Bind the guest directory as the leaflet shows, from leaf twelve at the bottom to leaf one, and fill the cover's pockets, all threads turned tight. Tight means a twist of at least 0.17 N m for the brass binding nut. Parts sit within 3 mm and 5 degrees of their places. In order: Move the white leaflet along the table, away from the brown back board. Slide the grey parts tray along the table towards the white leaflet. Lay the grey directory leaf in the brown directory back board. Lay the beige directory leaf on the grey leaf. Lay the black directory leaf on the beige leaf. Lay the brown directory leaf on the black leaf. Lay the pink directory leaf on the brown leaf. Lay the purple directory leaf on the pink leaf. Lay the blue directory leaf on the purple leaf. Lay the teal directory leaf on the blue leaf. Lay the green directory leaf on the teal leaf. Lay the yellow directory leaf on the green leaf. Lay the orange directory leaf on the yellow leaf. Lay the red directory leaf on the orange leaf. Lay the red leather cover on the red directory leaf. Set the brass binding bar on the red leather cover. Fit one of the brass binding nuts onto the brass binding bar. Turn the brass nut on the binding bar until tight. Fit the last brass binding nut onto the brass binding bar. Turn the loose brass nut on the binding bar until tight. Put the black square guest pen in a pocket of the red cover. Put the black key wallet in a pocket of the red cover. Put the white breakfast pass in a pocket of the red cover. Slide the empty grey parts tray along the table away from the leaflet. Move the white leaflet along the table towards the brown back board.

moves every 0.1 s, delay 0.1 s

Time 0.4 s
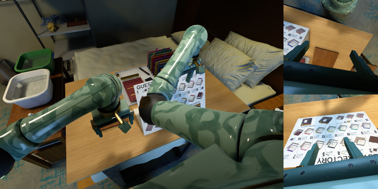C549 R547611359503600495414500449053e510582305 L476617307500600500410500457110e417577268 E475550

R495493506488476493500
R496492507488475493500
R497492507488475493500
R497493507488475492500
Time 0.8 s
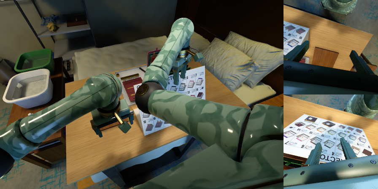C549 R545607363519596479441495420050e507572309 L476617307500600500410500457110e417577268 E475550

R496494508488476492500
R496495509488476493500
R496497510488475493500
R495498510488475493500e503499503
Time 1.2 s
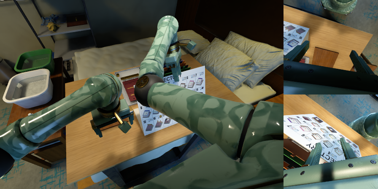C549 R543605367539588473473483405050e507568312 L476617307500600500410500457110e417577268 E475550

R494500511488475492500
R495502512488475492500
R494503514488475493500
R493504515488476493500
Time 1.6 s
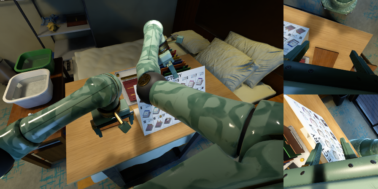C549 R541606371556579475502469405050e508568313 L476617307500600500410500457110e417577268 E475550

R494504514489477494500
R495503512491480495500
R496502509493485496500
R497502506496490497500
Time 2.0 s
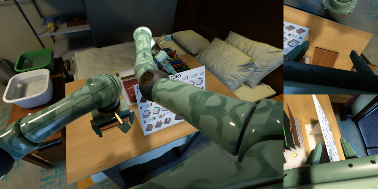C549 R538607377569570483527453416050e510567315 L476617307500600500410500457110e417577268 E475550

R498501503498495499500
hold
hold
hold
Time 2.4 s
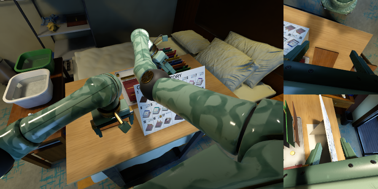C549 R537608378571568485531450419050e511567315 L476617307500600500410500457110e417577268 E475550

hold
hold
R501499499
hold
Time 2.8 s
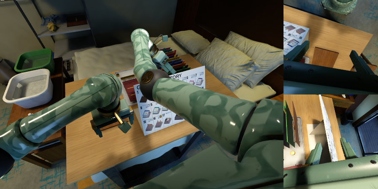C549 R537608378571569485531450419050e511567315 L476617307500600500410500457110e417577268 E475550

R500499499
hold
hold
R506508499501499500480
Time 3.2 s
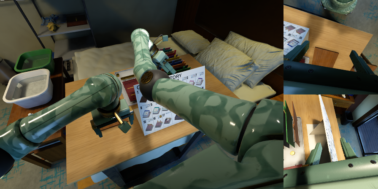C549 R537608378571569485531450419050e510567315 L476617307500600500410500457110e417577268 E475550

R513517498
R516521498
R515520499501499500500
R512516499501499501500
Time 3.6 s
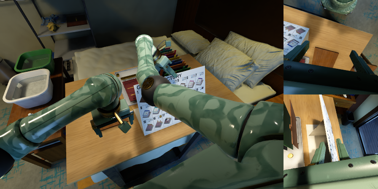C549 R542615378571569487532451419030e512572314 L476617307500600500410500457110e417577268 E475550

R508512498501499501469
R504505499
R501502499
hold
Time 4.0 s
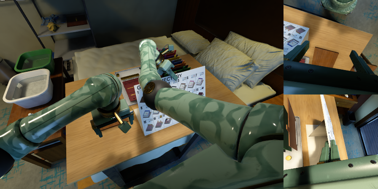C549 R545618378571569488533451419003e513575313 L476617307500600500410500457110e417577268 E475550

hold
R501499499
R501496499
hold
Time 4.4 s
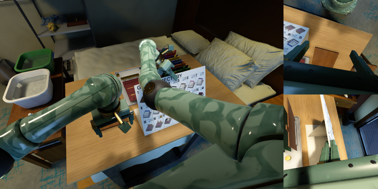C549 R546618377571569488533451419003e512575312 L476617307500600500410500457110e417577268 E475550

hold
R499498500500500500500
hold
hold
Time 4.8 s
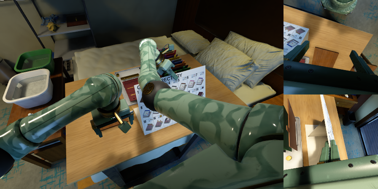C549 R545617377571569488533452419003e512575312 L476617307500600500410500457110e417577268 E475550

R502493497
R505487495
R510486494
R514488494
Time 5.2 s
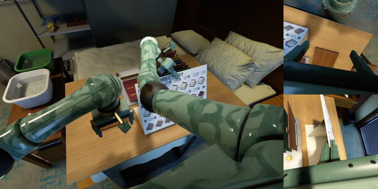C549 R548614376571570488534452419003e510575310 L476617307500600500410500457110e417577268 E475550

R517491494
R518494494
R515496495
R511496496
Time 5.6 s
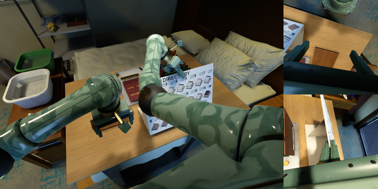C549 R554612374571570488533452419003e509577309 L476617307500600500410500457110e417577268 E475550

R506497498
hold
hold
hold
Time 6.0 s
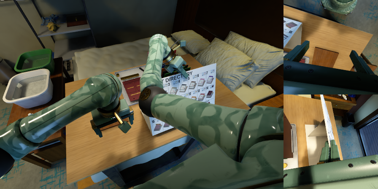C549 R556611373571569488533452419003e510577308 L476617307500600500410500457110e417577268 E475550

R511498501499498500500
R524499501499496499500
R535500502499494499500
R542500502498493499500
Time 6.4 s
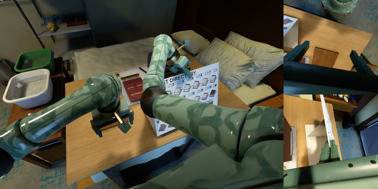C549 R563611374572569491537452420003e511579308 L476617307500600500410500457110e417577268 E475550

R545499502498492499500e518514502
R545499503498491498500e519514502
R545498504499490498500
R545499505498488499500
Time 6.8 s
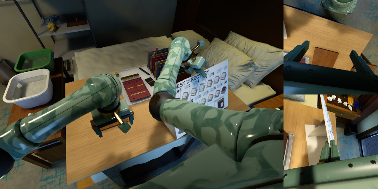C549 R584612376573568501547450428003e519586309 L476617307500600500410500457110e417577268 E475550

R544499507498485499500
R541499509499482499500
R538499509499482499500
R535498509499482499500
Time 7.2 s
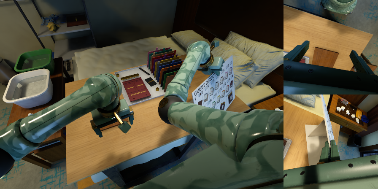C549 R600612380572568517562449440003e525590309 L476617307500600500410500457110e417577268 E475550

R532498509499481499500
R529497510499481499500
R526498510499482500500
R522498511499482500500
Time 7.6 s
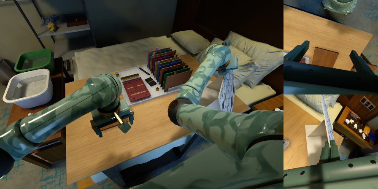C549 R613612385565567536576449460003e534594309 L476617307500600500410500457110e417577268 E475550

R519499511499482499500
R516499512499481499500
R513499512499481499500
R511499513499482500500
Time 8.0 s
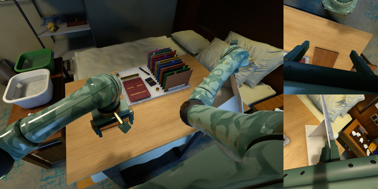C549 R622611391550567555584448485003e548596310 L476617307500600500410500457110e417577268 E475550

R509500513499482500500
R507500515499481499500
R505500517499481499500
R503500521499482500500
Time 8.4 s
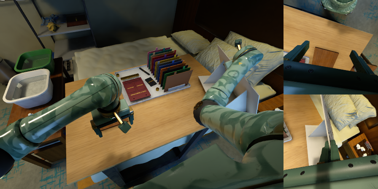C549 R625612398533567567585448510003e560596310 L476617307500600500410500457110e416577268 E475550

R498501526499483500500e522485512
R494503529499485500500e511478518
R493506525499489500500e503478519
R494508518500493500500e499482515
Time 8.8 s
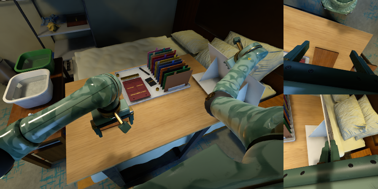C549 R624613408519567572581448527003e566591315 L476617307500600500410500457110e416577268 E475550

R496509509e497490509
R497508503500499500500e496495505
R498506500e495497503 L500500499
R499503499e496497503
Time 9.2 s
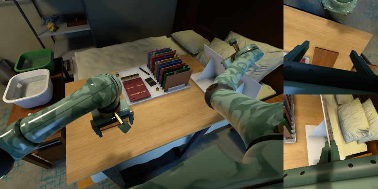C549 R623617412515567573580448531003e566585319 L476617307500600500410500457110e416577268 E475550

R499501499
hold
hold
hold
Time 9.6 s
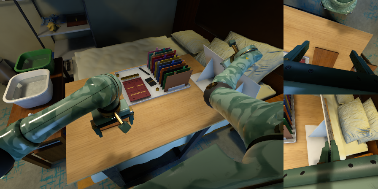C549 R623618412515567572580448531003e565585320 L476617307500600500410500457110e417578268 E475550

hold
hold
R500498499
hold
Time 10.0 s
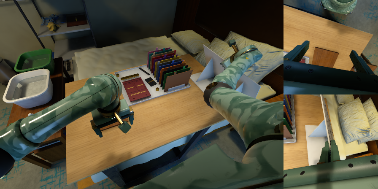C549 R623618412515567572580448531003e565585320 L476617307500600500410500457110e417578268 E475550

hold
R500499499
R500501500500500499537e497497503
hold
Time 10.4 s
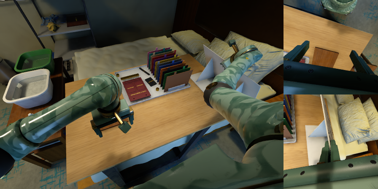C549 R623618412515567572580448531003e565585320 L476617307500600500410500457110e417577268 E475550

hold
R500500499500500500500
R500499498
R498493493
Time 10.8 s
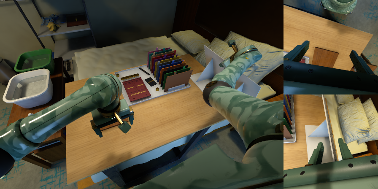C549 R623618412516567573580448531040e564584320 L476617307500600500410500457110e417577268 E475550

R495487487 L498499499500499500460
R494481482 L491498499502496498460
R494477477500500499500 L482496499504492496460
R495476468499499496500 L468493499507485494460
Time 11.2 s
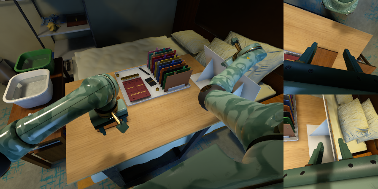C549 R621612406516567573580448531040e561587319 L474616306502600502412503454057e415578267 E475550

R496479460497497491500 L455490499509480492471e459509465
R496491451493495484500 L449489498510477490500e459511457
R495504444490493479500e489534463 L448489498510477490500e462509454
R494518441487493478500e488535456 L448489499510477490500e467507453
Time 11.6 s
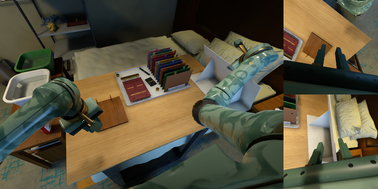C549 R620607385526568568564435540040e555600306 L452612306513597519434523429026e395582249 E475550

R495529441484494479500e488532450 L448489500510477490500e471505452
R500536442483495480500e489527448 L448489500510476491500e476502452
R506538443483496480500e490523448 L447488500510476491500e479500453
R511540444482496480500e491518448 L447488499510477490500e483498453
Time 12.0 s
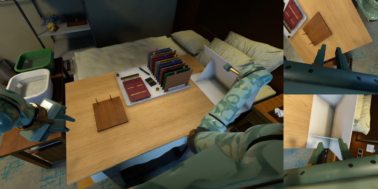C549 R619618363541572556543431558040e551610290 L432607306516592536462540417026e386583233 E475550

R514538448483497482500e495514451 L450489499509478491500e487497458
R510523467489498489500e511509459 L469493499506486495500
R504509488e529506467 L489497500
Re539503473
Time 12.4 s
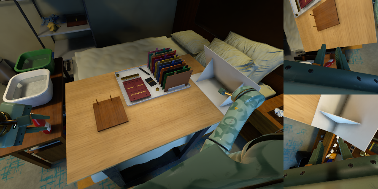C549 R623631346554571544526436572040e554617267 L415603306515585550488552415026e381582216 E475550

Re543500475
R499501500500500500500e544496477
R499501498500500500490e544492478
R505513485494498495500e532492473 L485497500503493497500
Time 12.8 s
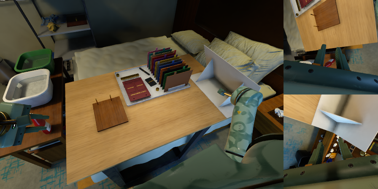C549 R623631346555571544526436572030e572615257 L415603306515585550488552415026e381582216 E475550

R513530467487495488500 L463492500507483493500
R516541457483492483500 L448489498509478491500
R514544457482490483500 L444487497510477490500
R510548462481487485500e507491468 L445487499511476490500
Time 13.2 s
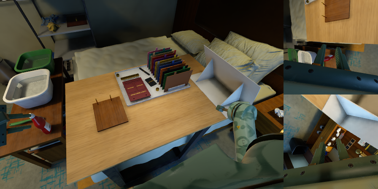C549 R628644333564568535508448585030e576613245 L399600306510579561514560421026e379580207 E475550

R506552466481485487500 L445488500510476490500e500497475
R500555469481484490500 L445488499510477491500e502499480
R492557470482482493500 L444488498510476491500e502500484
R487558471482481495500 L443488498510476491500e503502489
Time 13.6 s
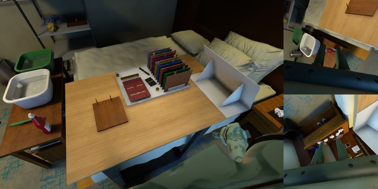C549 R629670317568566532477477595030e577610232 L373594305495566575551566445026e378578195 E475550

R483558472483481498500 L444488498510476491500e503504494
R479557472484480500500 L444487497510476491500e504506499
R476556471484480501500 L444488497510476491500
R474554469485480503500 L449489497510478491500
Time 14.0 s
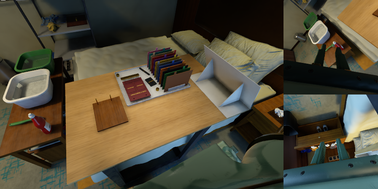C549 R620695305560572534450501586030e577609231 L348589304477557579574563477026e379580194 E475550

R473552467485480504500 L456491497508481493500
R473550463484480505500 L467493498506486495500
R473547459484480506500 L479495499504490497500
R477541459485481507500 L490498500502495498500
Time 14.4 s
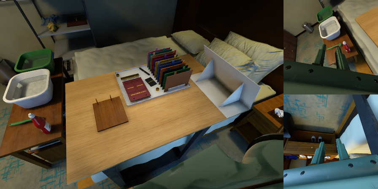C549 R608717289545583532426514566030e578610233 L333586303465552578582557499026e380581197 E475550

R481534463487483506500
R487525473491488504500
R491516482494492503500
R494508490496496502500 L500500500
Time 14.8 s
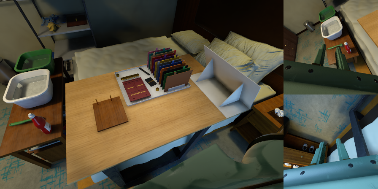C549 R602727278534590528414517549030e577611236 L333586303464552578583556501026e380581197 E475550

R498503496
hold
hold
hold
